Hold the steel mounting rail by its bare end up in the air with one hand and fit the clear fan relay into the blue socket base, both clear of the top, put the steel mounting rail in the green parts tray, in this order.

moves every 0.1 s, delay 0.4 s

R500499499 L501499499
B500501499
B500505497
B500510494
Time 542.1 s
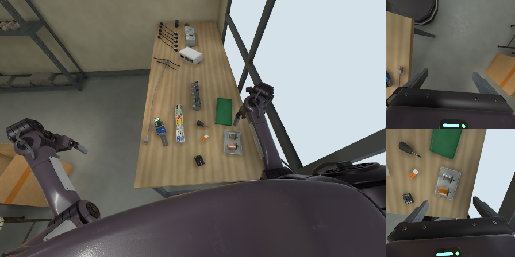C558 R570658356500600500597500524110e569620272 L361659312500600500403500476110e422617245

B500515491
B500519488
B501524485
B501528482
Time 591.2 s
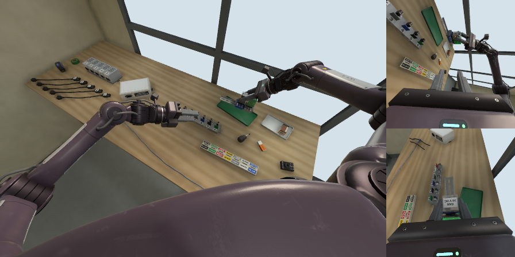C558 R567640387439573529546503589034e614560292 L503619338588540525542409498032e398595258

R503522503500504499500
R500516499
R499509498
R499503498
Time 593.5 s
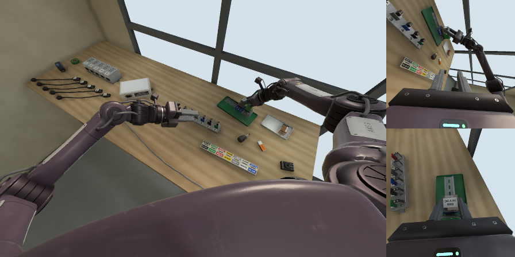C558 R575666400455578543569500573034e601573302 L503619338588540525542409498032e398595258

R499503498
R499501498
hold
R499502497
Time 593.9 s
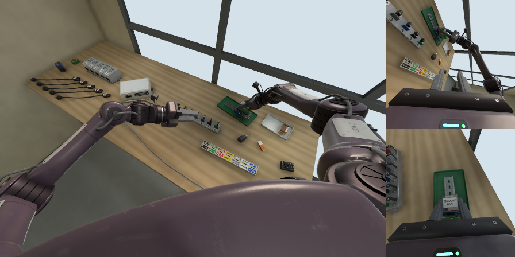C558 R575673400455579542569500573034e595577304 L503619338588540525542409498032e398595258

hold
hold
R499498498
hold
hold
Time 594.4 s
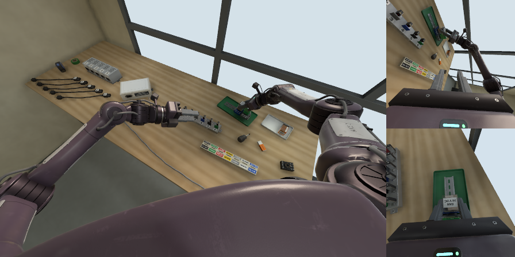C558 R575674401455578543569500573034e594578305 L503619338588540525542409498032e398595259

hold
R499497498
hold
hold
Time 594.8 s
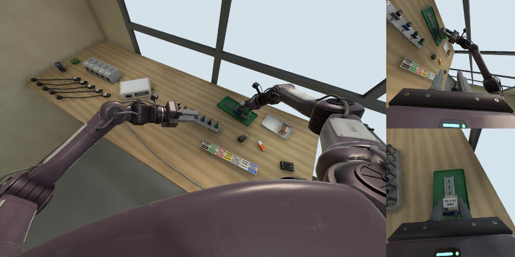C558 R575673401455579542569500573034e594578305 L503619338588540525542409498032e398595259

hold
R499497498500500500516
R499498498
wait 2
R499498497
hold
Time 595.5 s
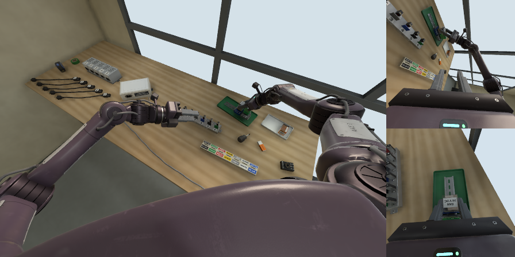C558 R575673401455579542569500573034e594578304 L503619338588540525542409498032e398595258

hold
R500498497
R500497497
R501490496
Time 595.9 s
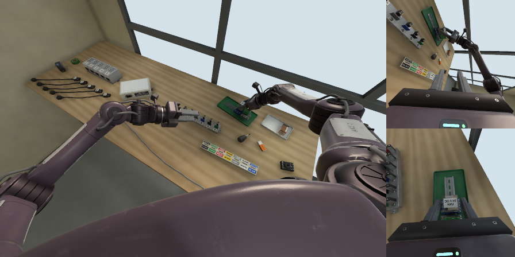C558 R575673401455579542569500573050e594578305 L503619338588540525542409498032e398595259

R502481495
R504471494
R505462492
R507456490
R507453490
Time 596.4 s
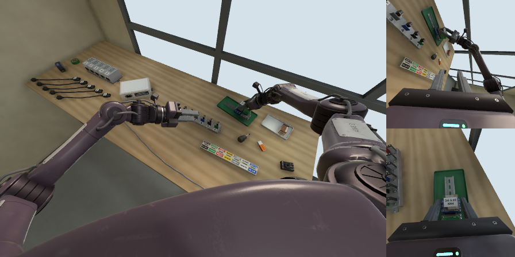C558 R576672400455579542569500573050e596577304 L503619338588540525542409498032e398595258

R507456490
R506462492
R504472494
R503481496
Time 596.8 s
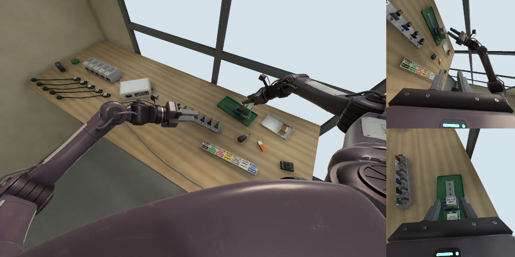C558 R578656398455579543569500573050e607568298 L503619338588540525542409498032e398595259

R501490496
hold
hold
hold
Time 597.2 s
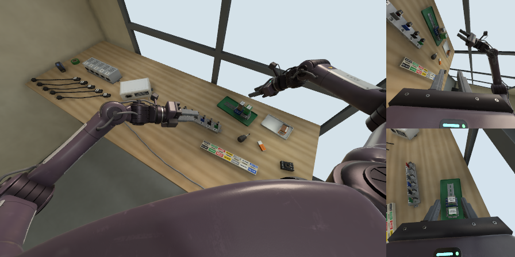C558 R581640395455579543569500573050e614561292 L503619338588540525542409498032e398595259

hold
hold
R499499499
hold
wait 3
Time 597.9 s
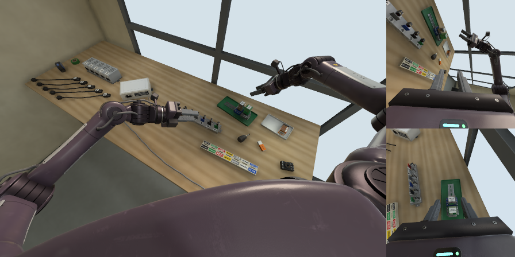C558 R582638394455579542569500573050e615560291 L503619338588540525542409498032e398595259

hold
hold
hold
hold
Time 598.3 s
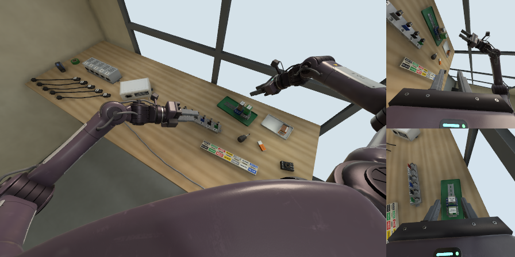C558 R582638394455579542569500573050e614560291 L503619338588540525542409498032e398595259

hold
hold
hold
hold
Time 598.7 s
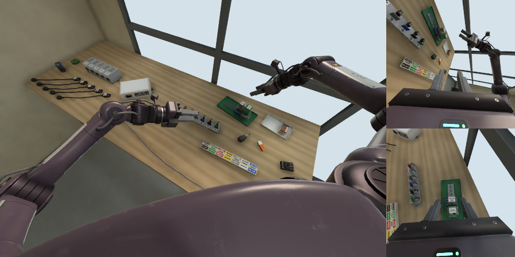C558 R582638394455579542569500573050e614560291 L503619338588540525542409498032e398595259

done
